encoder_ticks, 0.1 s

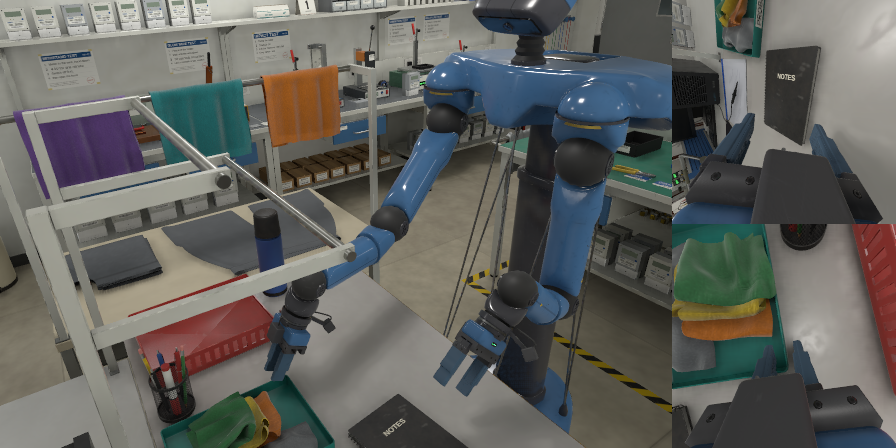R joints -21 50 45 -10 -69 22, 765 9 53, 47 0 -88, 1 -100 0, 27. L joints 17 -5 135 11 -86 -102, 500 299 113, 71 1 -71, -71 -1 -71, 80. Torso joints 557. Base. Camera 1033 823 834, -43 -78 -45, -86 50 -5
1808,2620,2562,1932,1259,2298,27,2242,1994,3580,2175,1068,885,80,557,0,0,2048

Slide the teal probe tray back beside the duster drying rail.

1807,2598,2628,1934,1215,2291,29,2242,1994,3580,2175,1068,885,80,557,0,0,2048
